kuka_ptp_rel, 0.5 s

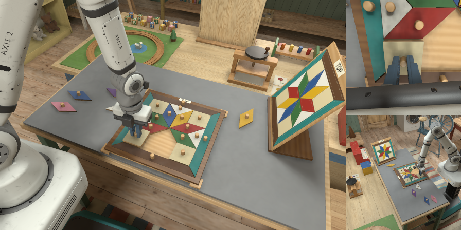R joints 29 32 139 -1 9 -28, 356 -167 54, 0 0 -100, 0 -100 0, 12. Torso joints 542. Camera -98 -437 680, 66 21 -72, 30 -95 1

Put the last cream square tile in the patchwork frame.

PTP_REL {A1 0.17, A2 0.98, A3 -0.25, A4 -0.01, A5 -0.50, A6 0.09}
GRIP(7.0)
